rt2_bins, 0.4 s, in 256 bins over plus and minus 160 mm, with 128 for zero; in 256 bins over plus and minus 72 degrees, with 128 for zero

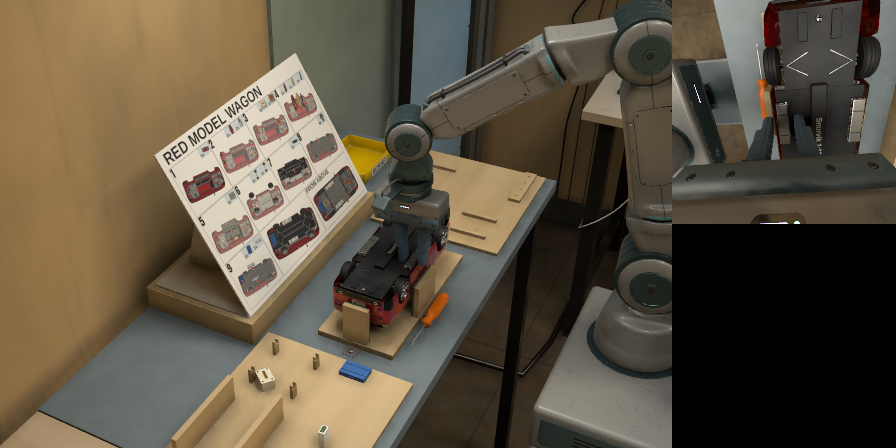R 416 136 112, -6 0 -100, 100 1 -6, 24. Camera -48 1219 983, 40 -72 -57, -88 -48 -2

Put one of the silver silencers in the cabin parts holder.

0 128 128 128 128 128 128 254
